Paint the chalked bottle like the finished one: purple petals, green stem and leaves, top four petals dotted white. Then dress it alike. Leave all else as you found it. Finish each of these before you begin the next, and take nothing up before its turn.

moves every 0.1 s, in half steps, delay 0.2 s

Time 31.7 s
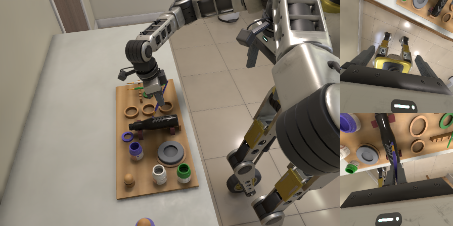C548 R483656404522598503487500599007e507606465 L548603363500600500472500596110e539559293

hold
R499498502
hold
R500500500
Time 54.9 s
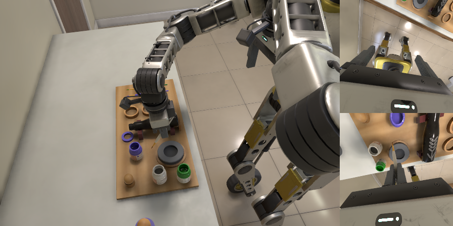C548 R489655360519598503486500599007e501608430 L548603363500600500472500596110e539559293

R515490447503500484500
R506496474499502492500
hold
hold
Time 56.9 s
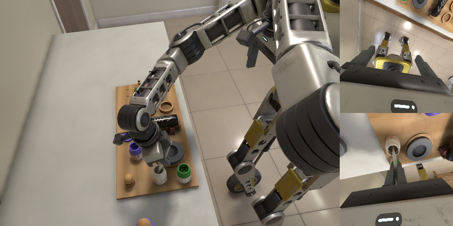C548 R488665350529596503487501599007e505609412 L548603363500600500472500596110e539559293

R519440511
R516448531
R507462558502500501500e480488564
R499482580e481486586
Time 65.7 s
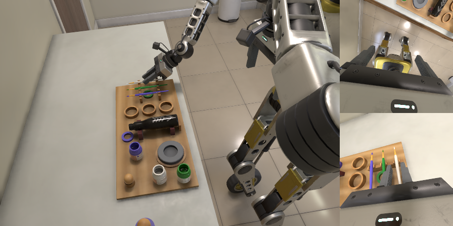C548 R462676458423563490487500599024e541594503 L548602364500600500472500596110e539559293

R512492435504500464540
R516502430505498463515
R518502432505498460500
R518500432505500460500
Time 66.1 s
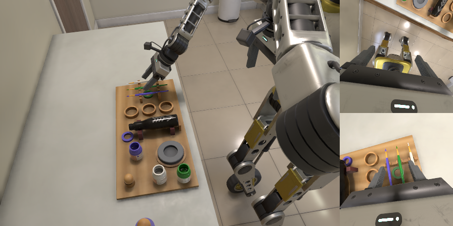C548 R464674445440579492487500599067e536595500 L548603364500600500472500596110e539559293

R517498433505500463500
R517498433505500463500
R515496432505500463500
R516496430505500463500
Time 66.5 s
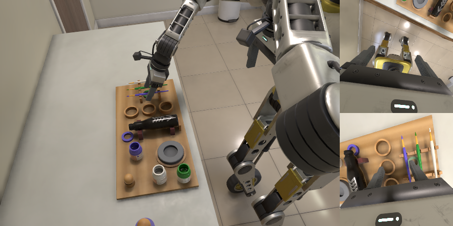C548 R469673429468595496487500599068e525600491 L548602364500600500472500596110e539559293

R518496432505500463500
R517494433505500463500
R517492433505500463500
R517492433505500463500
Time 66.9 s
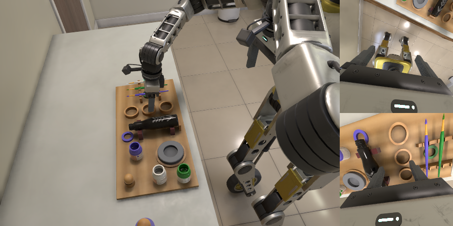C548 R472672415493600499487500599068e513605476 L548602364500600500472500596110e539559293

R515494435504500464500
R512494448503500471500
R509494464504500480500e480498452
R505496481500500490500
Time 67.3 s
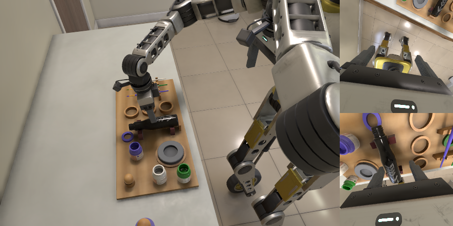C548 R475671401521598503487500599068e505607460 L548603363500600500472500596110e539559293

R499500494500500497500
hold
R500500500
R500502500
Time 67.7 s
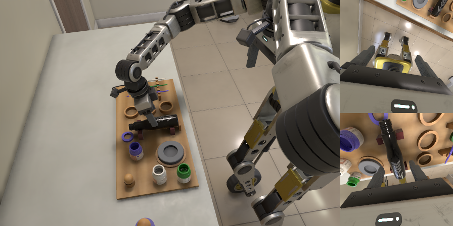C548 R476670399524597503486500599068e503607456 L548602364500600500472500596110e539560293

R500514500
R500530500
R500542500
R500546500
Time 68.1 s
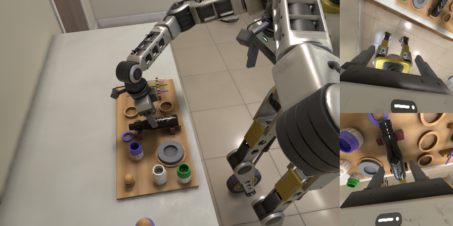C548 R476675399524597503487500599068e504608456 L548602364500600500472500596110e539560293

R500544500
R500538500
R500522500
R500506500
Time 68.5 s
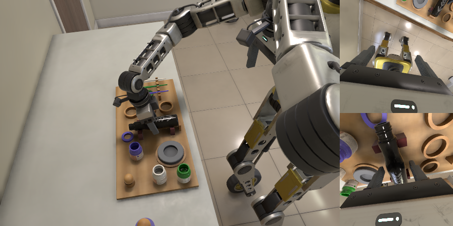C548 R476684399524597503487500599068e505612453 L548602364500600500472500596110e539560293

R500500500
hold
R500500500500500500460
R500500500500500500460
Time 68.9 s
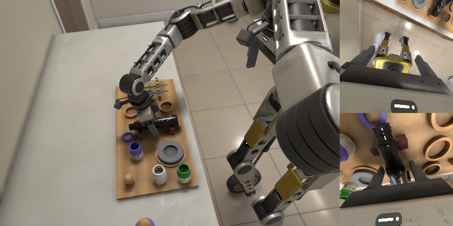C548 R476684399524597503487500599068e505612453 L548602364500600500472500596110e539560293

R500500500500500500460
R499500502500500500490
R499500502500500500490
R499500502500500500490
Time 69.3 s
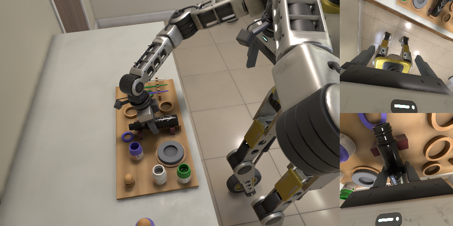C548 R476684399524597503487500599047e505612453 L548602363500600500472500596110e539560293

hold
hold
hold
hold
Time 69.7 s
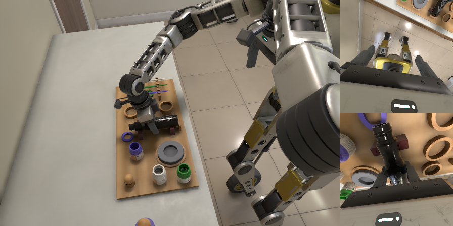C548 R476684399524597503487501599047e505612453 L548602363500600500472500596110e539560293

R500478500
R500456497500500503500
R500442490494496513500
R503442484492490525500
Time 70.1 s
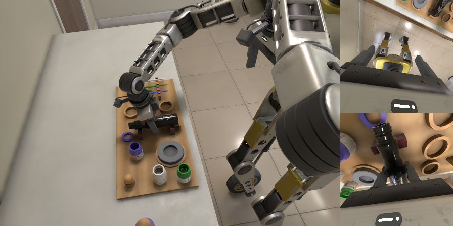C548 R476679399523597503487500599047e505611455 L548603364500600500472500596110e539560293

R505456478490488531500
R506474477490488531500
R506482477492488532500
R505482478490486534500
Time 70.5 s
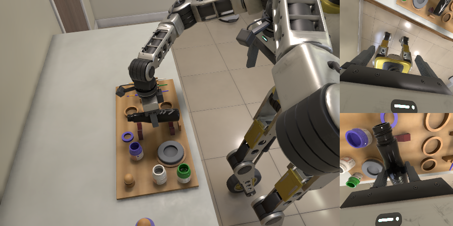C548 R477670395501600497478503598047e506607462 L548602364500600500472500596110e539560293

R505480475489486535500
R505480475489488532500e506494518
R506482477489488532500
R506482477488490534500
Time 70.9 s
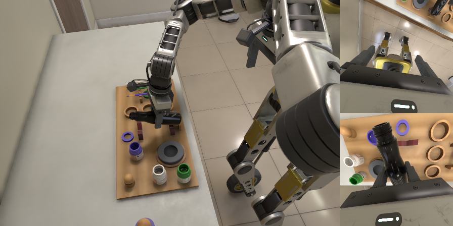C548 R478666390476596488468504595047e507607466 L548602364500600500472500596110e539560293

R508484475488490534500
R508484475488490534500
R506486474485492534500
R506488474485492534500
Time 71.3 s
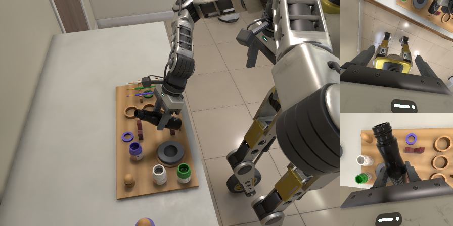C548 R479662384454585477459503591047e510608469 L548602364500600500472500596110e539560293

R508488475485492534500
R508488475485494534500
R508490475483494533500
R509490474483494533500
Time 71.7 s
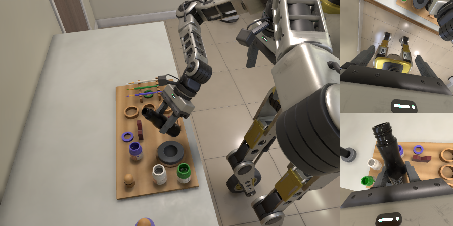C548 R481660378433565463453502588047e513614470 L548602364500600500472500596110e539560293

R510490475482494534500
R510490475482494534500
R509490476483494533500
R511492478484494531500
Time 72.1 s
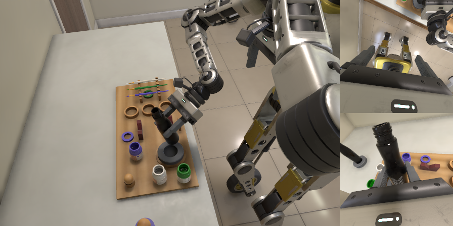C548 R483658372422541452449502586047e518621469 L548602364500600500472500596110e539560293

R510506485488496524500
R508518491491496514500
R504514495496498507500
hold
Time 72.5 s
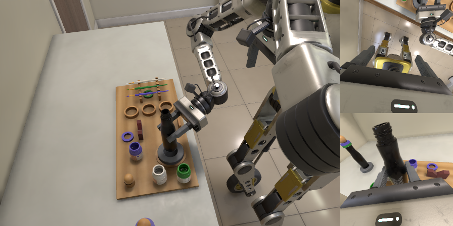C548 R485659369419525447446501584047e522627468 L548602364500600500472500596110e539560293

hold
hold
hold
R497506500
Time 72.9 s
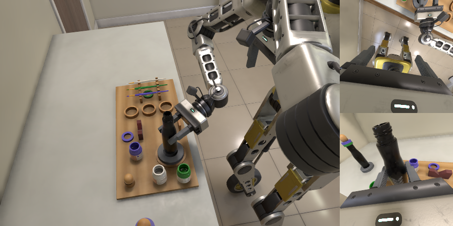C548 R485660369419524447446501584047e522628467 L548603364500600500472500596110e539560293

R497514500499500502500
R498518499
R500516500
R500516500
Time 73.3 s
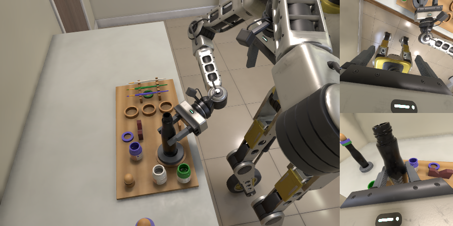C548 R485663369418523447446501584047e522628467 L548603364500600500472500596110e539560293

R500514500
R498508499
R500502500500500500527
R500500500
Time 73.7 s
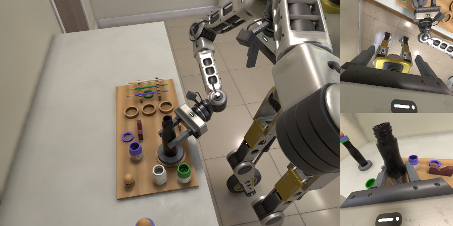C548 R485666369418523447446501584049e523629466 L548603364500600500472500596110e539560293

hold
hold
hold
hold
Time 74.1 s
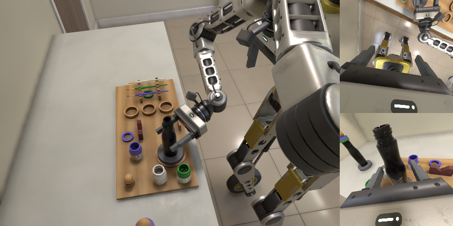C548 R485665369418523447446501584074e523629466 L548603364500600500472500596110e539560293

R517494511
R535490527501502498496
R546488551502504491500
R541488573506504484500e515464560
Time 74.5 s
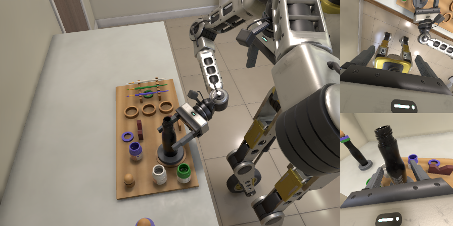C548 R489664372418524448446501584070e525629469 L548603363500600500472500596110e539560293

R512498580510506475500e506446562
R480506577513510469500e500440557
R466510573512510466500e498436550
R463510573512510466500
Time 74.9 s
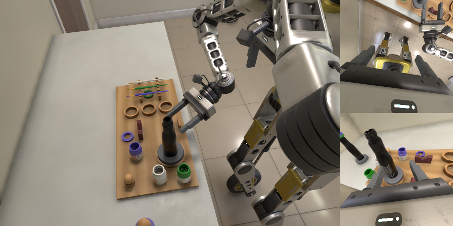C548 R491664390422545455452505588070e527619482 L548603364500600500472500596110e539559293

R464510574512510466500
R466510573512510466500
R467510574514510465500
R467510574514510465500
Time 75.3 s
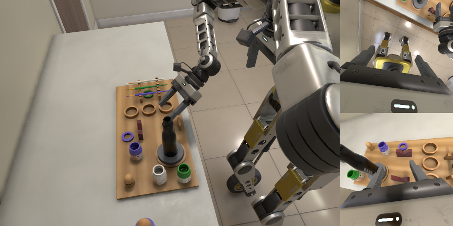C548 R484666405432564465459507591070e527605491 L548603364500600500472500596110e539559293

R467508574512510466500
R467508574511510465500
R470508574512512463500
R470508574514512465500
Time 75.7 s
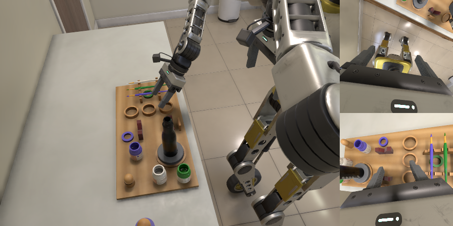C548 R476667421449583476468508594070e529594496 L548603364500600500472500596110e539559293

R470508574514510465500
R471508572512510463500
R472506571512510463500
R472506571512508466500
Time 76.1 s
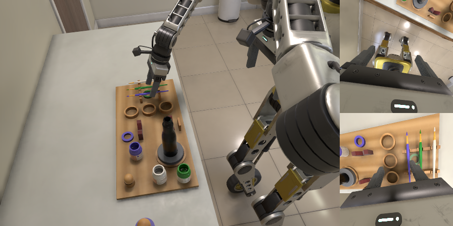C548 R468669439475596490479505598070e528591496 L548602364500600500472500596110e539559293

R472514571512508466500
R475526565513508469500
R482538540508506481500e469510472
R493544518
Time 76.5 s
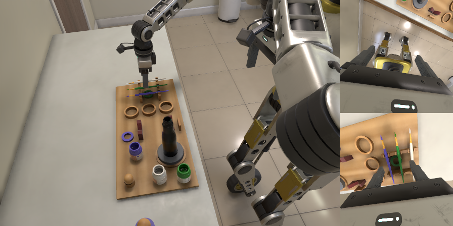C548 R463672452497600498485501599070e521593491 L548602364500600500472500596110e539559293

R498528506501500498500
hold
hold
hold
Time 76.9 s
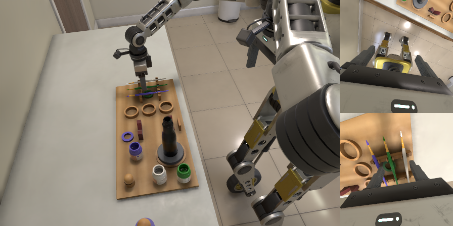C548 R462678455501600500486500599070e519594488 L548602364500600500472500596110e539560293

R500512500
R500526500500502500500
R500536500
R498540499
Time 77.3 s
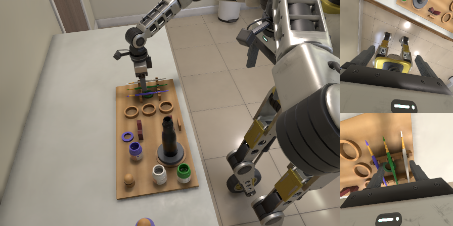C548 R462682455501600500487500599070e518595487 L548602364500600500472500596110e539560293

R500532500
R500518500
R500508500
hold
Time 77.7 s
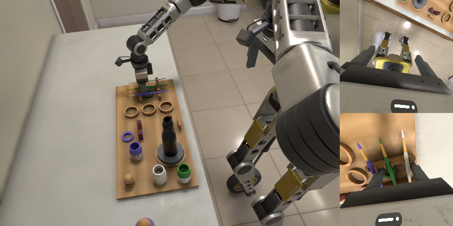C548 R462687455500600500487501599070e518598485 L548602363500600500472500596110e539560293

R501506508
R500506516
R502506523
R502506523
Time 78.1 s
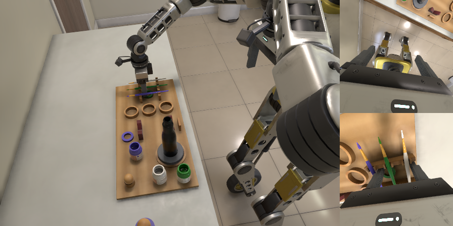C548 R462687455500600499487501599070e518598486 L548603363500600500472500596110e539560293

R502506517503500500500
R502504510
R502498507
R503492505
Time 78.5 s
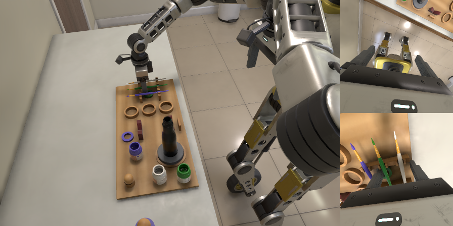C548 R462687458500600499487501599070e519598487 L548603363500600500472500596110e539560293

R502490501
hold
hold
hold
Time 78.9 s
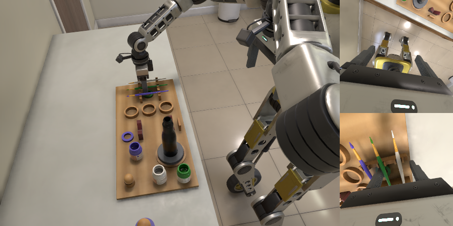C548 R462686459500600500487500599070e519597487 L548602363500600500472500596110e539560293

hold
hold
hold
R500498484
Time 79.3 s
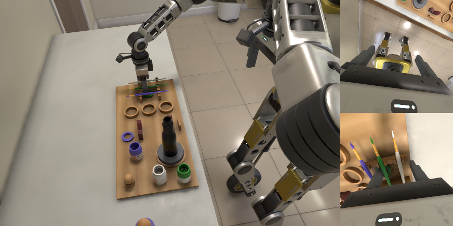C548 R462686459500600500487500599070e519597487 L548602364500600500472500596110e539560293

R500498472
R499506479
R499516492
hold
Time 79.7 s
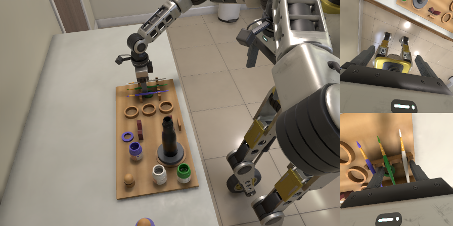C548 R462686455500600500487500599070e518598486 L548602363500600500472500596110e539560293

R500506503
R501506508
R500504516
R499504523
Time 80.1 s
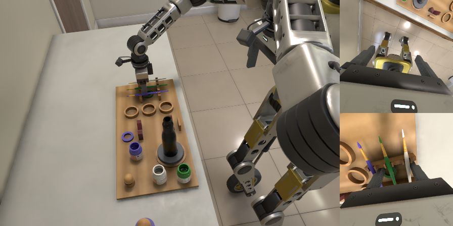C548 R462687455500600499487501599070e518598486 L548602363500600500472500596110e539560293

R499504523
R502504517
hold
R502496504
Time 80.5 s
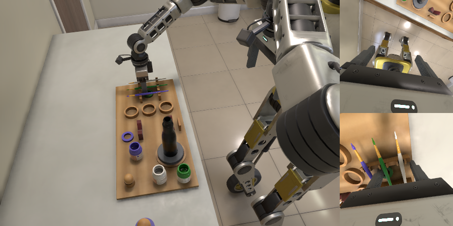C548 R462687458500600499487501599070e519598487 L548602363500600500472500596110e539560293

R503490503
R500490500
hold
hold
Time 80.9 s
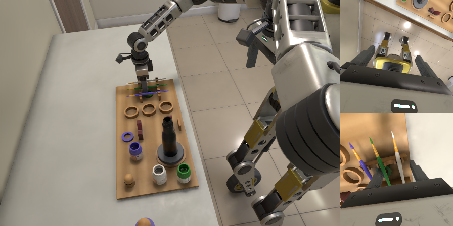C548 R462686459500600500487500599070e519597487 L548602364500600500472500596110e539560293

hold
hold
hold
hold
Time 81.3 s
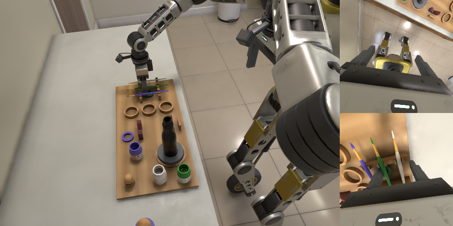C548 R462686459500600500487500599070e519597487 L548602364500600500472500596110e539560293

R509498486
R518500476
R515508482
R506516492
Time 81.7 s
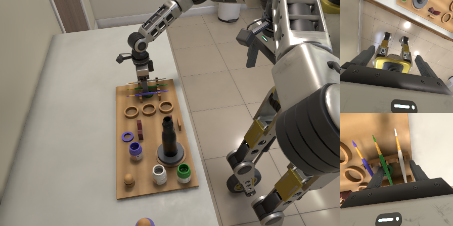C548 R464685456500600500487500599070e520597488 L548602364500600500472500596110e539560293

hold
R500504500
R501504508
R501504514
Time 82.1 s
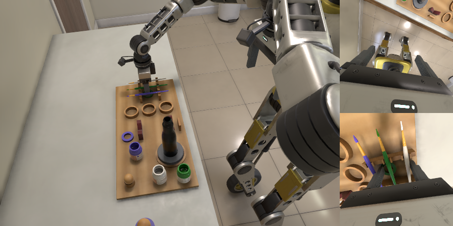C548 R465687455500600500487500599070e519598487 L548602364500600500472500596110e539560293

R502504520
R502504520
R501504514
hold
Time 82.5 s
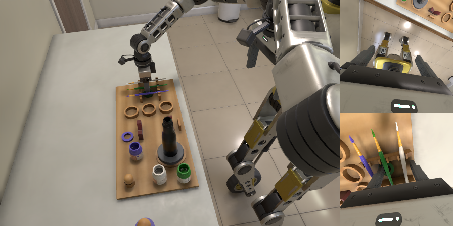C548 R465687458500600499487501599070e520598488 L548603363500600500472500596110e539560293

R501496506
R501490506
R499490502
R498494499
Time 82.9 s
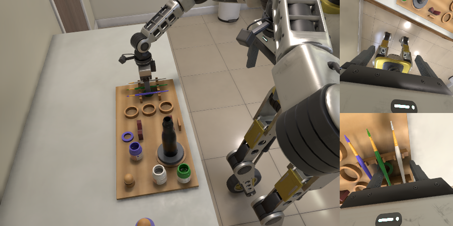C548 R465686459500600500487500599070e521597489 L548603364500600500472500596110e539560293

hold
hold
hold
hold
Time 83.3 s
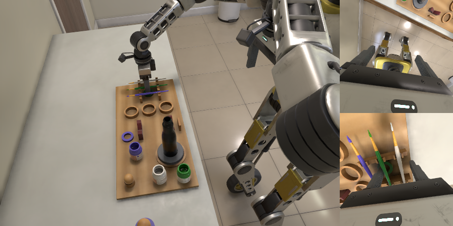C548 R465686459500600500487500599070e521597489 L548602364500600500472500596110e539560293

hold
R500484500
R503464497
R506450484e507476511
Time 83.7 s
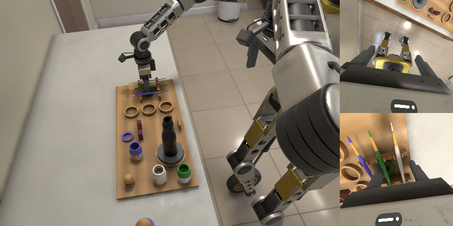C548 R465684459500600500487500599070e521596489 L548603364500600500472500596110e539560293

R508448465e499476504
R511470446
R514498439
R511524455
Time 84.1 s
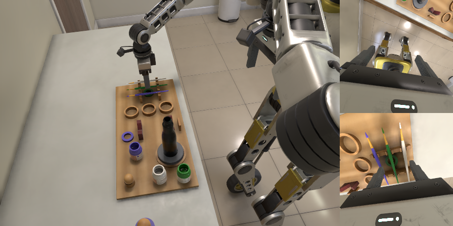C548 R467675452500600500487500599070e521593490 L548603363500600500472500596110e539560293

R507540480
R501546496
R500544500
R500534500
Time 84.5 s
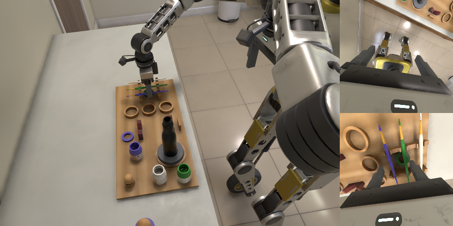C548 R468682446500600500487500599070e518596487 L548602364500600500472500596110e539559293

R500524500
R498512499
R500504500
R499504507
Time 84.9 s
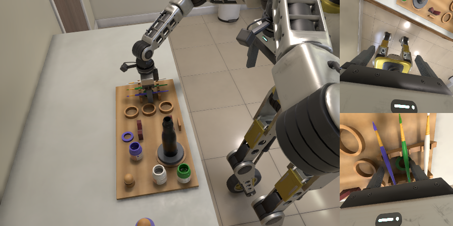C548 R468687445500600500487500599070e518599485 L548602363500600500472500596110e539559293

R501504514
R502506520
R503504521
R503506515
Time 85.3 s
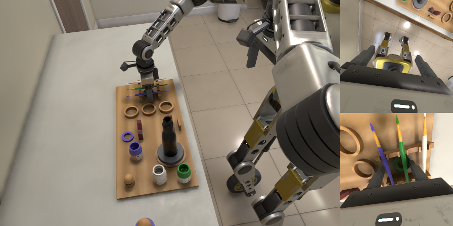C548 R468687448500600500487500599070e519598486 L548602363500600500472500596110e539559293

R501502506
R500492500
R500486500
R498488499
